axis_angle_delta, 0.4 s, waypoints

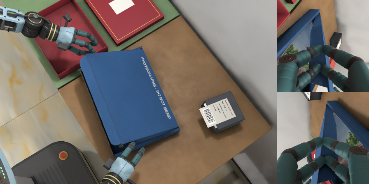R 443 -137 157, 80 37 -47, -46 -11 -88, 0, tips 18 -6 130, 19 7 130, -19 10 130, -19 -3 128. L 504 257 158, 66 -59 -47, 41 -24 88, 0, tips 19 6 130, 19 -7 130, -19 -10 131, -19 3 127. Base. Camera 364 -253 1221, 17 25 -95, 84 -54 1

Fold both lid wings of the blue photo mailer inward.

right position: -0.3 0.3 -0.4; rotation: 0.87 0.40 0.30 0.3; thumb: 0.0 0.2 0.0; index: 0.0 -0.3 -0.1; middle: 0.0 -0.3 -0.1; ring: 0.0 -0.1 0.1
left position: -0.4 -0.4 -0.5; rotation: -0.77 0.29 -0.57 0.3; thumb: 0.0 -0.1 0.0; index: 0.0 0.4 -0.2; middle: 0.0 0.4 -0.1; ring: 0.0 0.3 0.2
